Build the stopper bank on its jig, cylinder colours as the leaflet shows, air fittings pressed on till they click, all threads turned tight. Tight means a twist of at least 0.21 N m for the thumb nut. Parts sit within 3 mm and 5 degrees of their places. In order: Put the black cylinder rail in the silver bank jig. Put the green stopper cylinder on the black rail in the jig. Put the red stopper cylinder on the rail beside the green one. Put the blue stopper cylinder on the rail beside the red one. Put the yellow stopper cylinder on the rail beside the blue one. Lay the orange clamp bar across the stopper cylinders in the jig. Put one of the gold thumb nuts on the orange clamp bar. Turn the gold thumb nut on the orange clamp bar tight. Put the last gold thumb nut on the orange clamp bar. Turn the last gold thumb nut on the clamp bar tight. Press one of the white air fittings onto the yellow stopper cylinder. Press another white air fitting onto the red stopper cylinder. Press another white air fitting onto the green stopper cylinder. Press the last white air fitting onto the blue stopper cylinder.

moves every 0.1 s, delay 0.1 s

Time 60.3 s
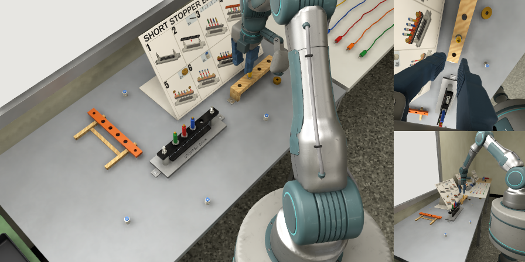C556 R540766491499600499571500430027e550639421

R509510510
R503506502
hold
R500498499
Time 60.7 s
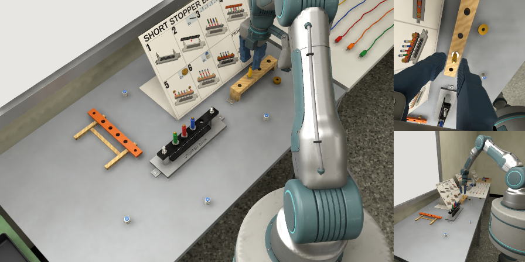C556 R546771497499600499571500430027e553645425

hold
R499499499
R498504499
R497510499
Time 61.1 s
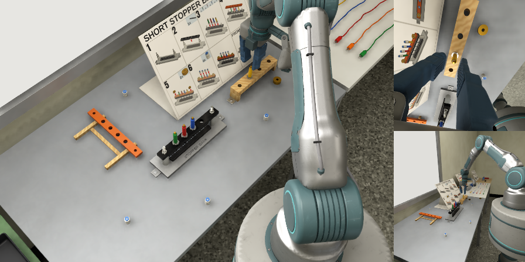C556 R546771498500600500571500430027e553645425

R498516499
R499519499501500500500
R499517499
R499512498
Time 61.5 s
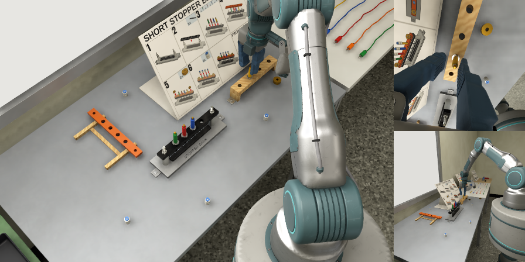C556 R545777498500600500571500430027e552649428

R499507499
R498503500
hold
R499499499
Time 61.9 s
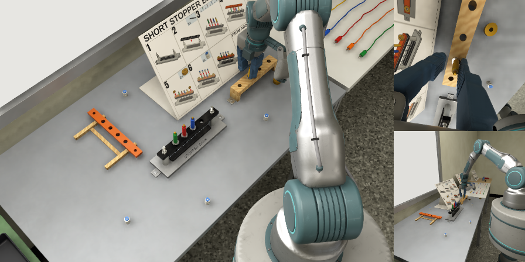C556 R544782498500600501571501430027e551652429

R500499499
R500499499500500500473
hold
hold
hold
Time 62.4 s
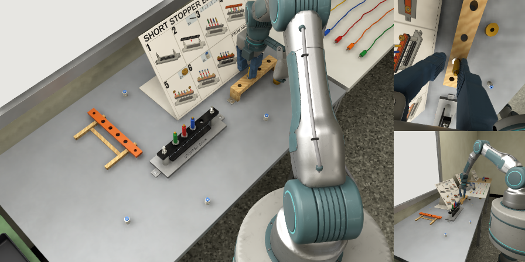C556 R544782498500600500571501430027e551652430

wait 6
R500498498
hold
hold
hold
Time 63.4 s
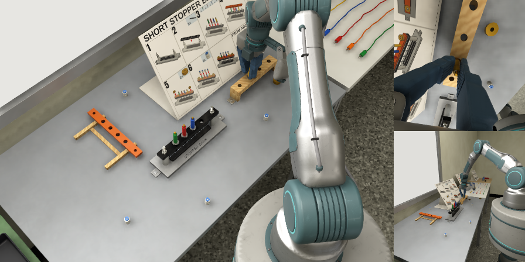C556 R544782498500600500571501430010e551652430

R500494499
R500489498
R500480498
R499471498
R497463490
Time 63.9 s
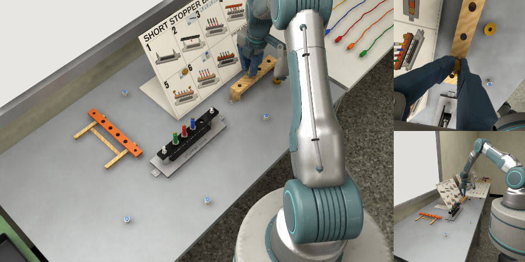C556 R544778498500600501571501430010e552649428

R494460479499500499500
R488469465498500498500
R482483453497500498500
R477493448497500498500
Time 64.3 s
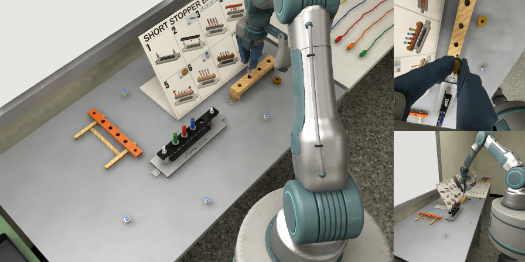C556 R542763490501600500571499429010e550637419

R474495449497500498500
R470495451497500498500
R466496453497500498500
R461496457497500498500
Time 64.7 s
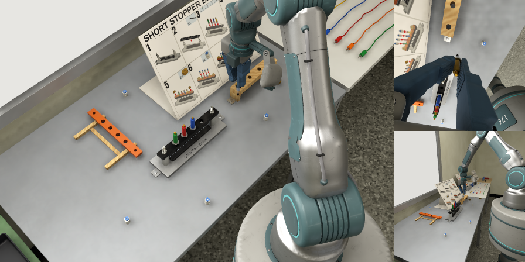C556 R530761469504600497571495429010e543628409

R458496462497500498500
R455497470497500498500
R455499479
R467504488
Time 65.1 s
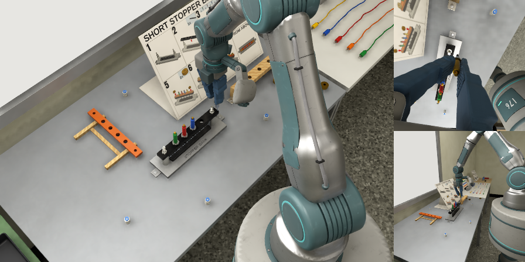C556 R513760453508599493570490430010e533625401

R482509494499500500500
R494507497
hold
R500499499
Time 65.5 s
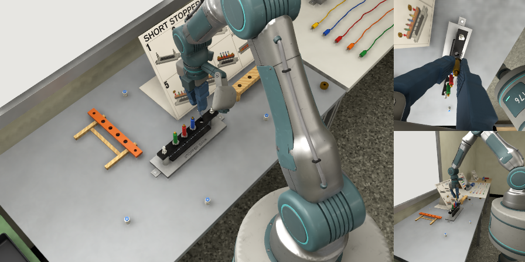C556 R503763450509599492570488430010e527627402

hold
hold
hold
hold
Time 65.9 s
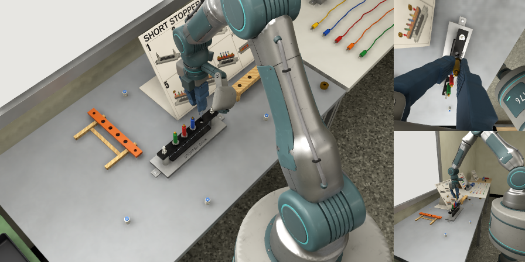C556 R503763450509599492570488430010e527627402

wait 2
R501504499
R501508498
R501512497
R501512497
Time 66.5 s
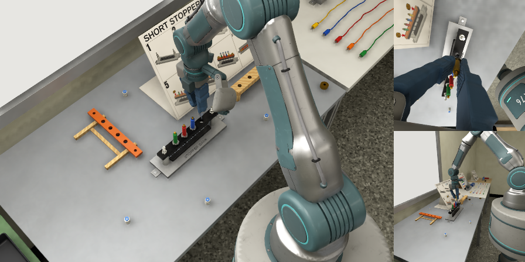C556 R503765450509599492570488430010e527628403

R502511498
R501509498500500501500
R501506498
R501503499
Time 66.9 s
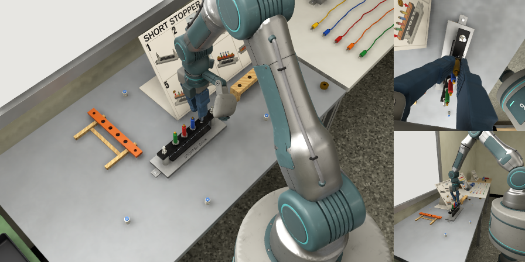C556 R504770450508599492570488430010e526631405

R500500500
R499499500
R499499500
R499500500501500501500
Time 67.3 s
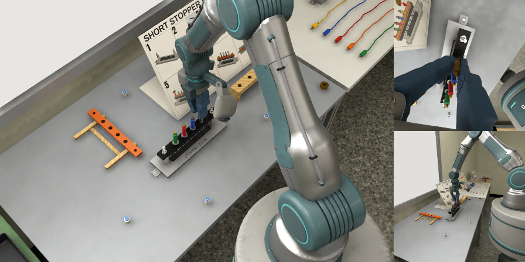C556 R504771450508599492570489430010e525631406

R500500498503500503500
R501499497505500505500
R502499498505500505500
R503499498504500504500
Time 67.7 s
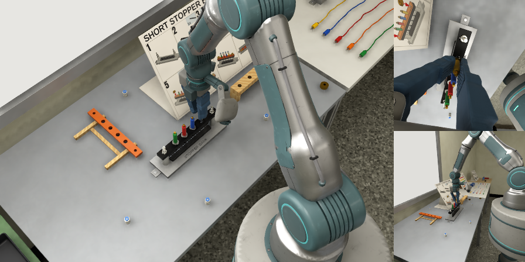C556 R504772450504600496571494429010e527630405

R502500498
R501500498501500502500
hold
hold
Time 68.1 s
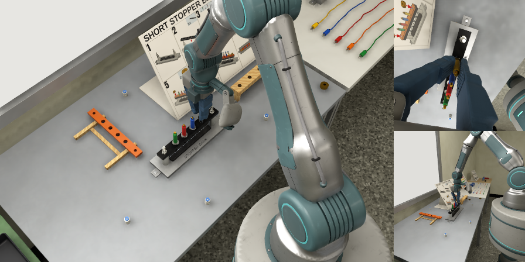C556 R504772450500600500571500429010e528629404

hold
hold
R500502499
R500506499
R500509499
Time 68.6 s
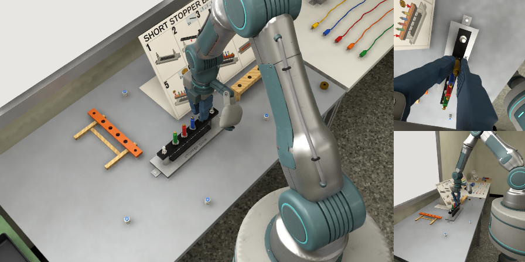C556 R504773449499600500571500429010e528629404

R500508498
R500504498
hold
hold
R500500499500500500514
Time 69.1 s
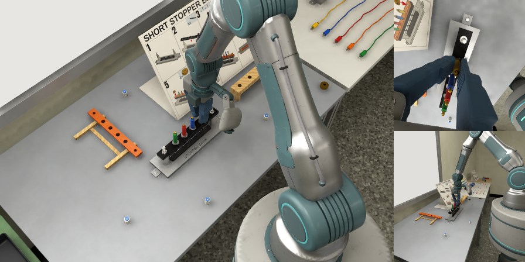C556 R504776449499600500571500429010e527631406

hold
hold
hold
hold
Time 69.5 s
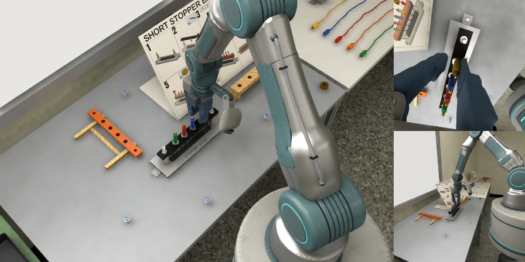C556 R504776450499600500571500429024e527631406

hold
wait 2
R501493498
R502486498
R502477498
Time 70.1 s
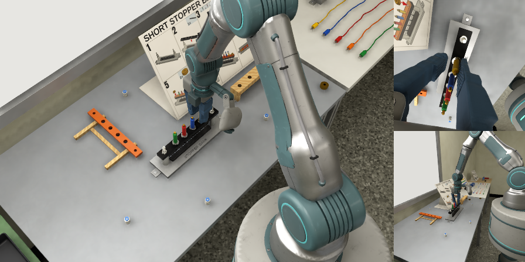C556 R504775449499600500571500429024e527630406

R498471498500501500516
R485470499500508500500
R471476499500516500500
R459492498500523499500
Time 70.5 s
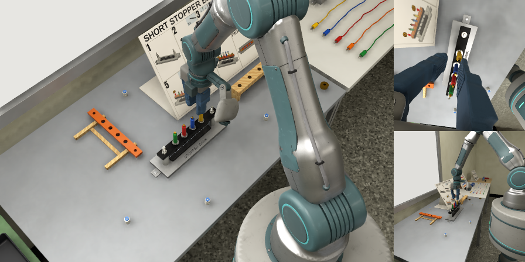C556 R501764449499600500565501424030e529624399

R452506497500527500500
R449514497500531501500
R449514497501534501500
R450514497501535501500
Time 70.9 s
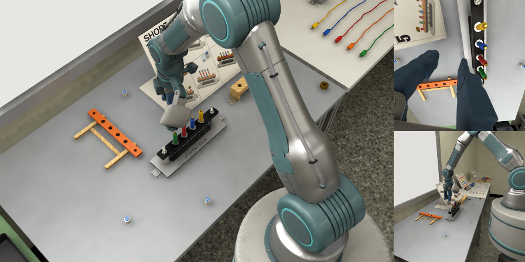C556 R480766449500600500528500404040e519629399

R449514497500535501500
R449515497500536501500
R450515497501535501500
R450515497501533501500
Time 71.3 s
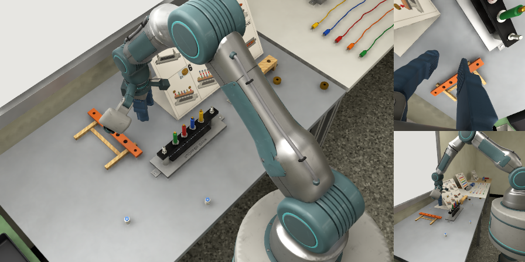C556 R458773448501600500475500403040e506639400

R451515498500531502500
R455516498500527502500
R462517498501521501500
R475515499501514501500
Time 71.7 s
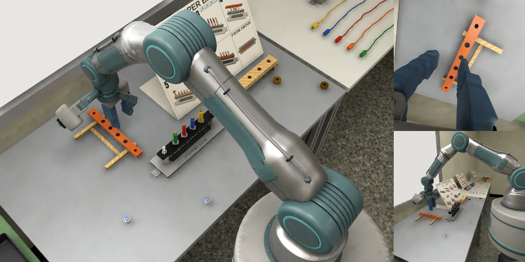C556 R438780447501600500437500422040e494652400

R488512500501508502500
R497506500500503502500
hold
hold
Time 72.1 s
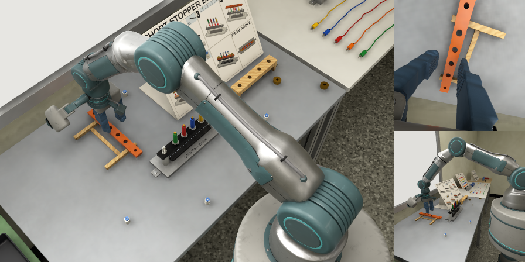C556 R433784447500600500429500430040e489659400

hold
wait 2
R502498500
hold
hold
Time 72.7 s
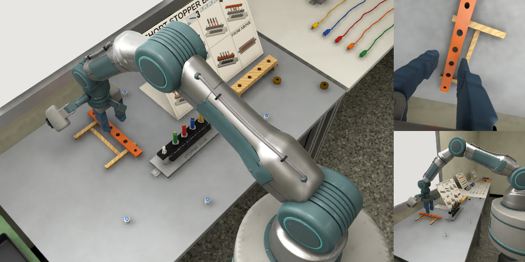C556 R433784447500600500429500429040e489659401

hold
R502504499
R502511499
R502517499
R502519499
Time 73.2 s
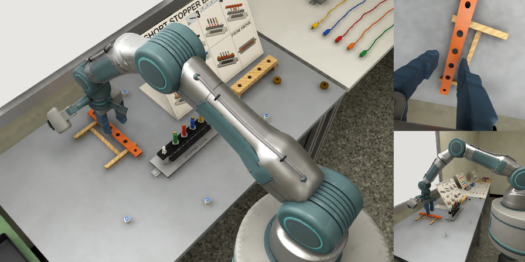C556 R433788447500600500429500429040e489660401

R502517499
R501512500
R502507500
R503503501
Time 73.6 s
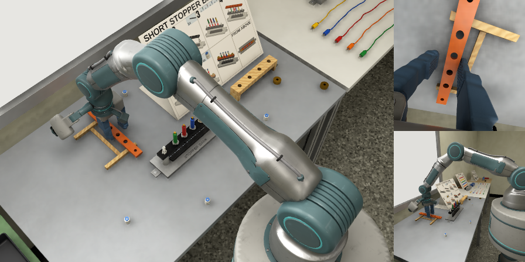C556 R433795447500600500429500429040e487665402

hold
hold
R501499500
R501499500500501500460
hold
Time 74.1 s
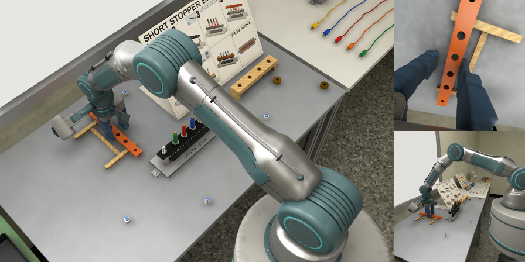C556 R434795448500600500429500429040e487666403

hold
hold
hold
hold
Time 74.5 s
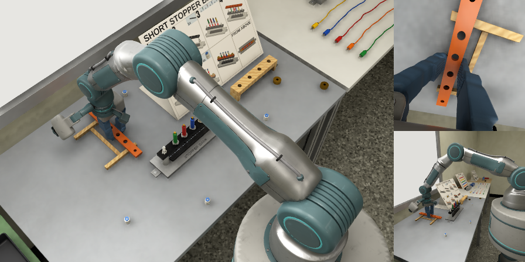C556 R434795448500600500429500430025e487666403

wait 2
R501493499
R501486500500499500500
R502476503500495500500
R506470508499489501500
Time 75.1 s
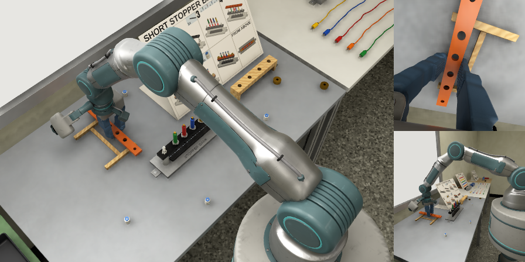C556 R434792448500600500430500429025e488665402

R519466514498481501500
R532465518497475501500
R543467512497470501500
R549471503496467501500
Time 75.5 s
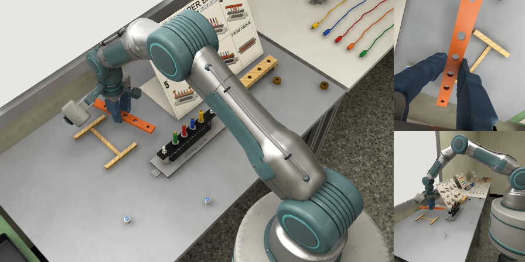C556 R443778454498600497455497411025e495655404

R553475495496464500500
R554477490495463499500
R553479486495463498500
R553481483495464498500
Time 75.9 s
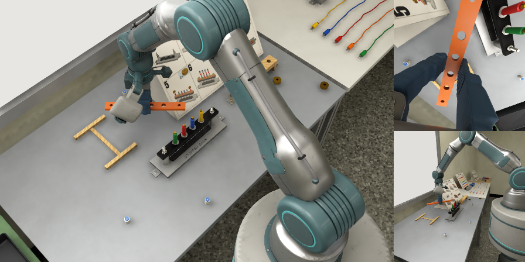C556 R465768451499600491507491401025e508641404

R553483479496465497500
R552484478496467497500
R549488477497471496500
R545492479497476497500
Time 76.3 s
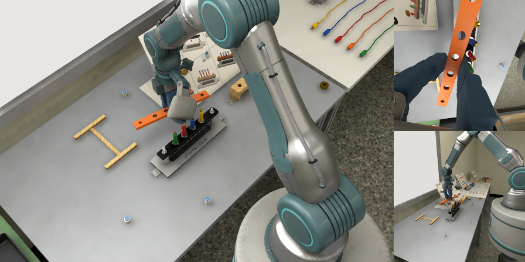C556 R487762443507599488554486417025e519629399

R533499484498484497500
R519504489499491498500
R508504494500496498500
hold
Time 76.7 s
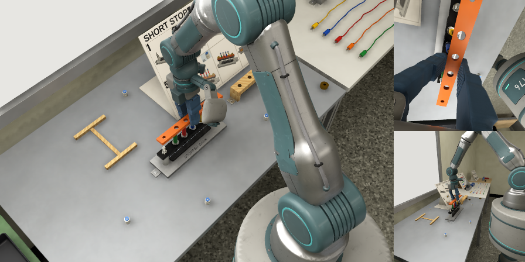C556 R499762437512598487569482430025e524625396

R500498499500500500500
hold
R501499499
R500500499
R498501501500499500500
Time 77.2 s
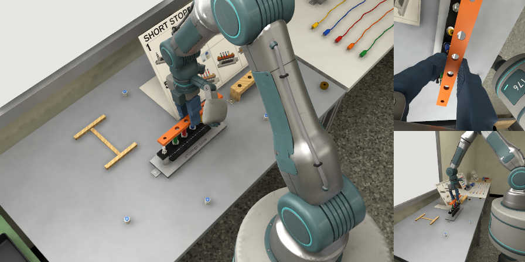C556 R499762437513598487570482430025e523625396

R495504504
R494507505
R495509504500499501500
R498508502
